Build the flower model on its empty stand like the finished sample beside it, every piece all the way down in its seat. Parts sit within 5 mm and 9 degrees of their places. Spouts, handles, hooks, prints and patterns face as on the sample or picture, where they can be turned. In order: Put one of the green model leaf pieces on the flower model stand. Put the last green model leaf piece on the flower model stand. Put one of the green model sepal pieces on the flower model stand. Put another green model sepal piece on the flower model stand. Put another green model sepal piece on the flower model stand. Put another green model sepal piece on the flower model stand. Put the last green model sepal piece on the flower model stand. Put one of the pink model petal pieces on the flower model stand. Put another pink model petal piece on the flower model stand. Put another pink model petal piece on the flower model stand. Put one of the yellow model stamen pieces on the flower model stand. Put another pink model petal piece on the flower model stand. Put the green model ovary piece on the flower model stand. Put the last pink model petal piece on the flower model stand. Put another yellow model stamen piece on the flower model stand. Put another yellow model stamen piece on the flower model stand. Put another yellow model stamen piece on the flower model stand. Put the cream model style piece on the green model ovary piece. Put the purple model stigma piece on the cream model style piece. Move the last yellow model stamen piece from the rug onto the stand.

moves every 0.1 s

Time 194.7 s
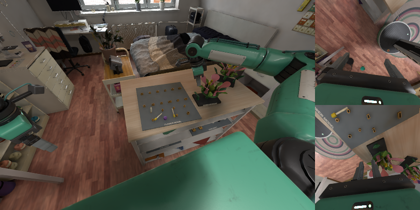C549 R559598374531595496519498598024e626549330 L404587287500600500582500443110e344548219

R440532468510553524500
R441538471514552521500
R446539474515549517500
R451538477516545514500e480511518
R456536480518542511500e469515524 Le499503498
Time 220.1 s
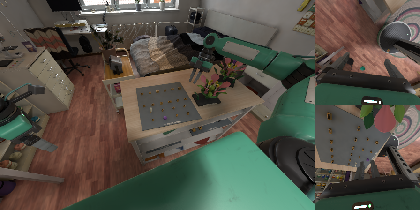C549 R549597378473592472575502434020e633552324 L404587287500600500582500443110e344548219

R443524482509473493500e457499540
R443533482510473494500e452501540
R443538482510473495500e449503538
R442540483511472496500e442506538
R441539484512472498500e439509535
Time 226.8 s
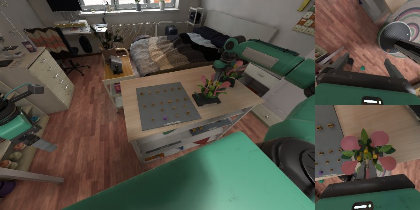C549 R597603394498600500597502523010e644553310 L404587287500600500582500443110e344548220

hold
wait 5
R502502499502500500500
R502503499
R501504499502500501500
R501505500
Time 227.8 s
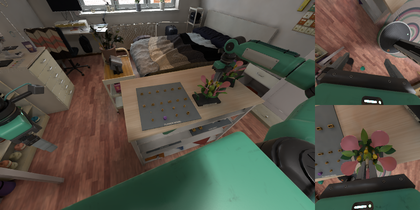C549 R597604394498600503597501523010e644553309 L404587287500600500582500443110e344548220

R502505499
R502506499
R502509499
R501512499
R501514499
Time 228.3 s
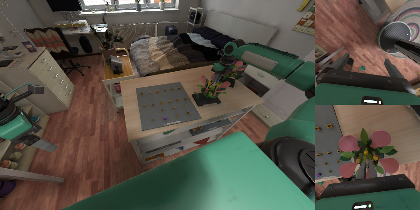C549 R597607394498600503597502523010e644554309 L404587287500600500582500443110e344549220

R502514499
R502511499
hold
R502510500
hold
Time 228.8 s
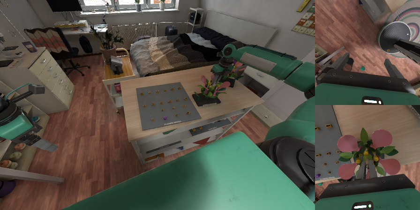C549 R597609395498600503597501523010e645554310 L404587287500600500582500443110e344549221

hold
R502506499
R502503499500500500510
R502502499500500500509
hold
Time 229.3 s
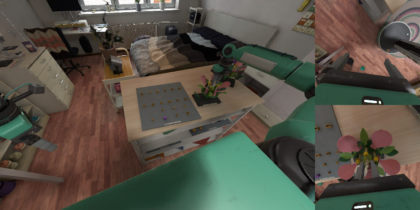C549 R597609394498600503597501523019e644554309 L404587287500600500582500443110e344548220

hold
R501500499
hold
hold
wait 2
R501499499
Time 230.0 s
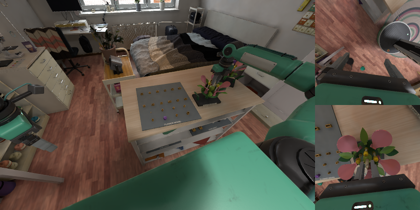C549 R597609394498600503597501523019e644554309 L404587287500600500582500443110e344548219

R501495499
R501488500
R501481499500500500515
R496477496
R489476492
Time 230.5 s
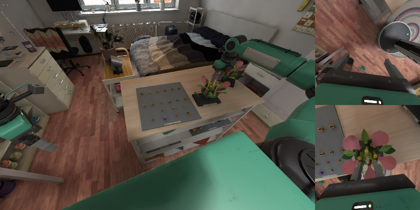C549 R596601394498600503597501523034e644553309 L404587287500600500582500443110e344548219

R477482486
R465490479
R454503473499500500500e489493515
R447515468
R444526467
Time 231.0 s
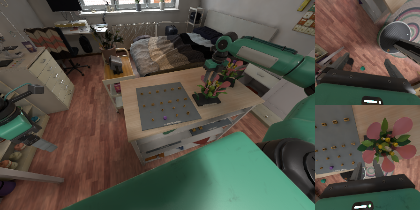C549 R575598382499600503597501523034e643551312 L404587287500600500582500443110e344548220

R443535465
R443541465
R443545465
R442546465e462504541
R442544466
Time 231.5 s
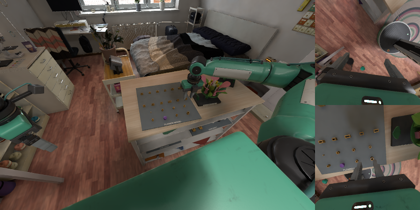C549 R544619364499600502597501523034e632554325 L404587287500600500582500443110e344548220

R444540467
R448536468499500500500
R456530473e451512535
R464524478e457509528
R475517484
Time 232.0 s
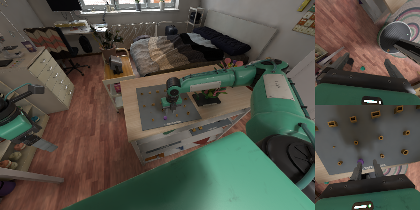C549 R518636349500600501597500522034e611560341 L404587287500600500582500443110e344548220

R485512489
R493508494
R498505498
hold
hold
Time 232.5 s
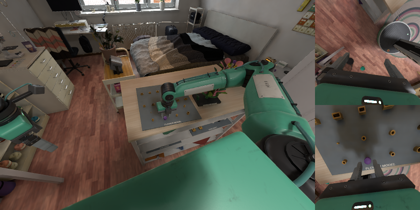C549 R513640346499600501597501522034e606562344 L404587287500600500582500443110e344548220

hold
R501505500
R501509500
R502512500499500501500
R502513500
R502511500
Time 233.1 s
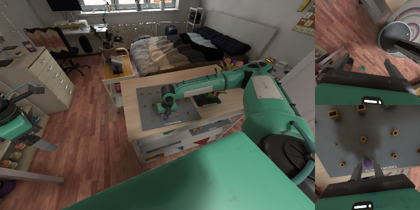C549 R513644346498600500597502522034e606564344 L404587287500600500582500443110e344548220

R501507499
hold
hold
R501501500500500500466
hold
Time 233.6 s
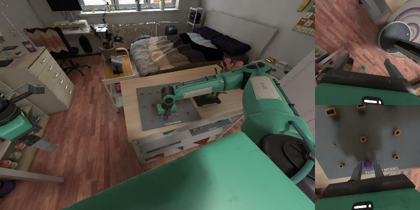C549 R513646346498600500597502522026e606565344 L404587287500600500582500443110e344548220

hold
hold
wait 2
R502499499
R502496499
R502489500
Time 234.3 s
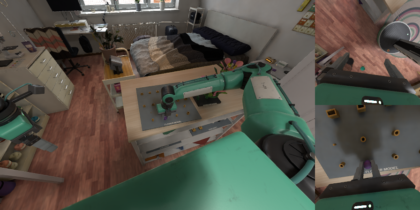C549 R513644346498600500597501522022e606565344 L404587287500600500582500443110e344548220

R503481501
R509471504
R517463508e510480496
R529458515e520477490
R541455522e527479482
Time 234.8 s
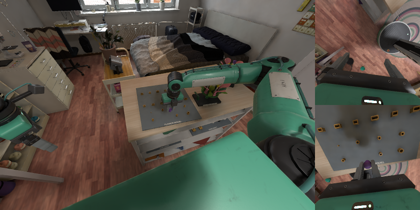C549 R522626351498600500597502523022e615556339 L404587287500600500582500443110e344548220

R550455527e531483477
R556455531
R559457533
R559458533
R559464533
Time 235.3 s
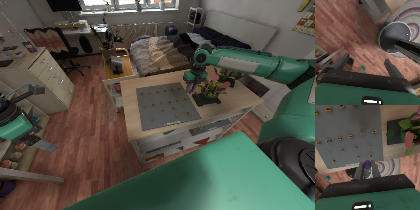C549 R551602368498600500597502523022e635551322 L404587287500600500582500443110e344549220

R559473533
R559484533
R559493533
R557500531500501499500e500498499
R553503529e498496502
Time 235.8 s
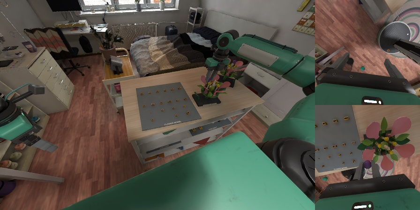C549 R582595385498600500598502522022e642552312 L404587287500600500582500443110e344548220

R545505526
R537507521
R527509515
R517508509
R509506504
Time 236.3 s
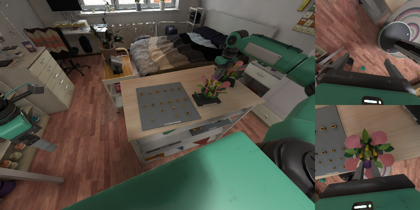C549 R596598394498600500598502522022e643552310 L404587287500600500582500443110e344548219

R504504501
R502503500
hold
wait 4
R501502499
hold
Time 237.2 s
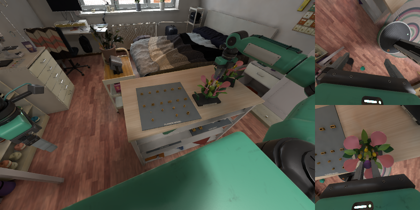C549 R597598394499600500598501522022e643552311 L404587287500600500582500443110e344548219

hold
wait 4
R501502499
R501503499
R501504499
R502505499501500501500
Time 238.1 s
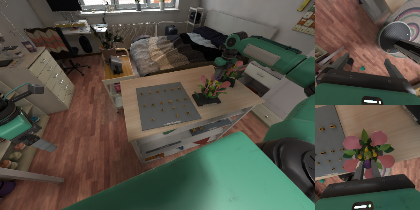C549 R596599394498600501598501522022e643552311 L404587287500600500582500443110e344548220

R502505499
R502505499
R501508500
R501511500
R501512499
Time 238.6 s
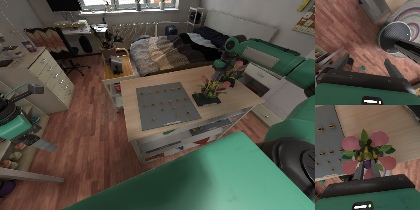C549 R596603395498600501598502522022e644553310 L404587287500600500582500443110e344548220

R502511499
R502511499
R502511499499500500500
hold
hold
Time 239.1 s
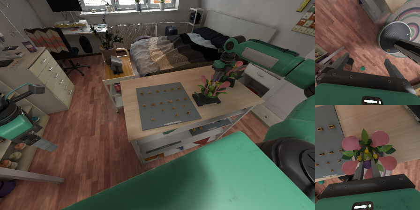C549 R597603395498600502598501522022e644553311 L404587287500600500582500443110e344549221

R503507499
R503503499499500500512
hold
R502502499
hold
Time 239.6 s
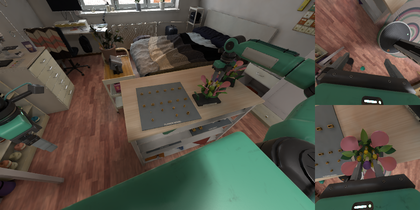C549 R597603394498600501598502522034e643553310 L404587287500600500582500443110e344548220

hold
hold
hold
R501496500
R501490499
R501482499
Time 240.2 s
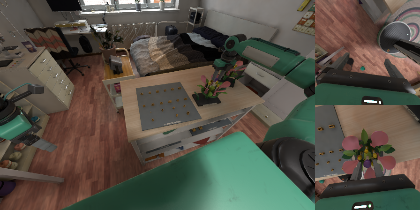C549 R596601394498600501598501522034e643553310 L404587287500600500582500443110e344548219

R502476499
R502479500
R501486500
R501494500
R502499499
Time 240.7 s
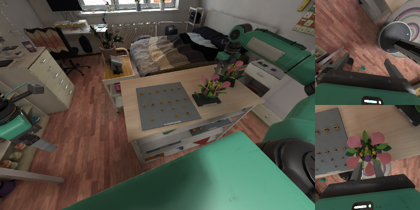C549 R596591394498600501598501522034e643551311 L404587287500600500582500443110e344548220

hold
hold
hold
B493502500
B480505500
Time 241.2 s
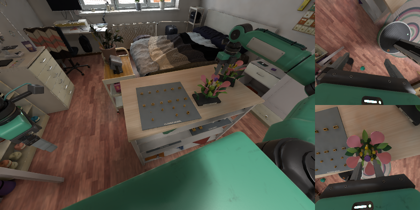C550 R597592394498600500598501522034e643551310 L404587286500600500582500443110e344548219

B466509500
B455512500
B447515499
B442516499
B442515499
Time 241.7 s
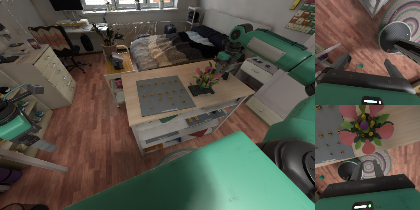C549 R597591394498600501598501522034e643552314 L404587287500600500582500443110e343548223

B445514500
B451513500
B460509499
B473505499
B487502499
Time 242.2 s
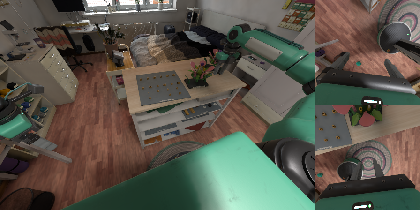C549 R595591396498600501598502522034e640552316 L402587289500600501582501443110e341549223

hold
hold
hold
hold
hold
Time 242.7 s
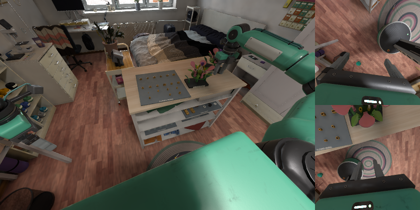C549 R594592395498600501598501522034e640551313 L402587288500600500582500443110e341549220

hold
hold
hold
hold
R501502498500500500496
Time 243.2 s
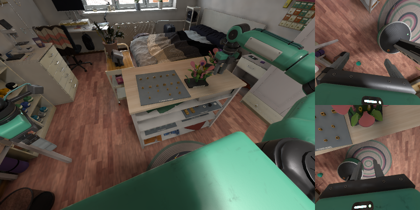C549 R594592395498600501598501522034e640551313 L402587288500600500582500443110e341549220

R502505497500501499500
R502512494500503497500
R502520490500504494500
R502531484501506491500
R502541479502508489500
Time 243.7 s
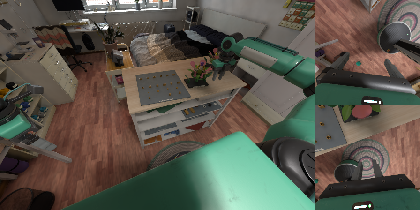C549 R595602390509600501599491514030e641553312 L402587288500600500582500443110e341549220

R502548472503510487500
R501552468505511485500
R500553465507511486500
R498553466509510488500
R496554467512511489500
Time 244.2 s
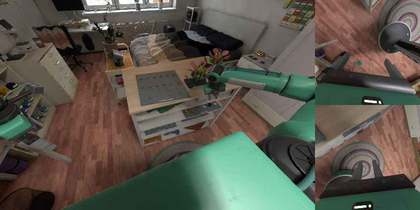C549 R594630373535593509594466492030e643558308 L402587288500600500582500443110e341549220

R493555471514511491500e494508510
R490558478515511494500e488508519
R488560486516511497500
R486561493515511499500
R485563497514511501500
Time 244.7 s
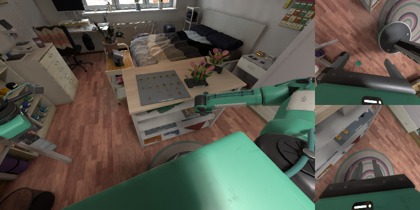C549 R587661365546585524586464463030e636565318 L402587288500600500582500443110e341549220

R485563499514510501500
R484563499513509502500e466533528
R483563497512509503500e464537524
R482563494512508503500e464541518
R481563490511507503500e464544512
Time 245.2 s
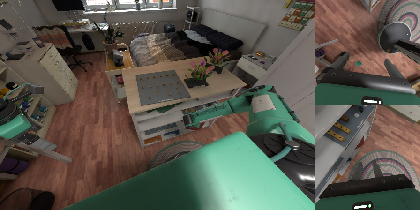C549 R578696363549580535578478442030e618584331 L402587288500600500582500443110e341549220

R481561487510506504500e464545507
R481559482510506504500e465545501
R480557479510505504500e466546496
R480553476508504504500e468544491
R481548475507504504500e471540488
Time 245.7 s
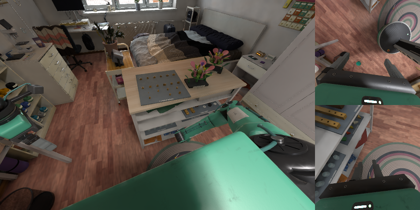C549 R567726353548577543573493432030e600609331 L402587288500600500582500443110e342549220

R484539477506503504500e478534485
R487531479505502504500e488530481
R491522484503502503500e493522483
R494515489502501502500e494513490
R497509494
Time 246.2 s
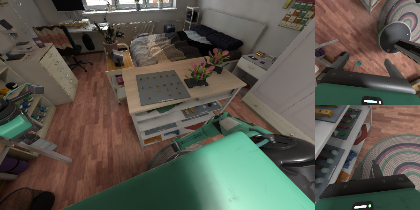C549 R561739345546576547570501429030e592623323 L402587288500600500582500443110e342549220

R499505497
hold
hold
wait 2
R501504500e500502501 L501503499e500503501
R501507500e500506501 L501507499e500507501
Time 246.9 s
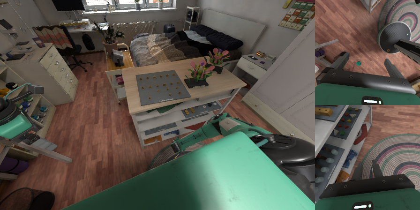C549 R561739344546576547570501429030e592624322 L402587288500600500582500443110e342549220

R501511499e500510501 L502511499e500510501
R500514499e500512502 L502513500e500513502
R500517500e500516502 L501516500e500516502
R500520500e500518501 L501519500e500519501
R501522500e499520500 L501522499e500521501
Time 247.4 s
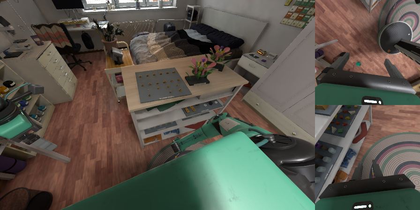C549 R561739344546576547570501429030e592624322 L402587288500600500582500443110e342549220

R501525500e497522499 L502525499e500522501
R501526500e497522499 L502525499e500522500
R500523499e499520500 L501522500e500520501
R500520499e500519501 L501519500e500519501
R501520499e501519501 L501519499e500519501
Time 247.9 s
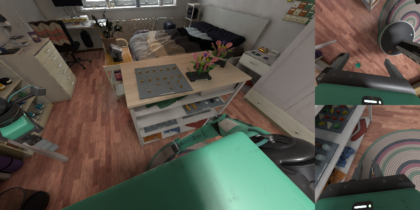C549 R561741344546576547570501429030e591625322 L402589288500600500582500443110e342550220

R501521500e500519501 L501520499e500520501
R501522500e499520501 L501521499e500520501
R500521500e500519501 L502520500e500519501
R500521500e500520501 L502520500e500520501
R500521500e501520501 L501520499e500521501
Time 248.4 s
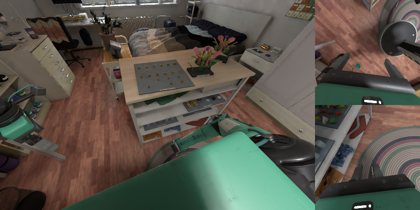C549 R561741344546576547570501429030e591625322 L402589288500600500582500443110e342550220

R501522500e500520501 L501521499e500521501
R501521500e500519501 L501521499e500520501
R500521499e500519501 L502521500e500520501
R500521499e500519501 L501520500e500520501
R501521500e500519501 L501519499e500520501
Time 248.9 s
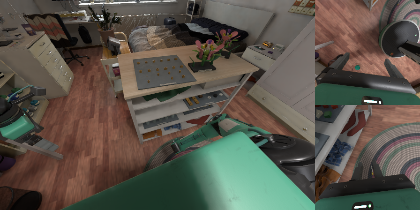C549 R561741344546576547570501429030e591625322 L402589288500600500582500443110e341550220

R501520500e500519501 L501520499e500520501
R500521500e500519501 L502520499e500519501
R500521500e500520501 L501520500e500519501
R500521500e500520501 L501520500e500520501
R500521500e500519501 L501521499e500521501
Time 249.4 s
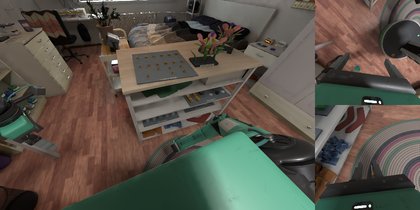C549 R561741344546576547570501429030e591625322 L402589288500600500582500443110e341550220

R500521500e500519501 L502521499e500520501
R501521500e501519501 L501520500e500520501
R501522500e500520501 L501521500e500520501
R500522500e500520501 L501521499e500521501
R500522499e500521500 L501522499e500521501
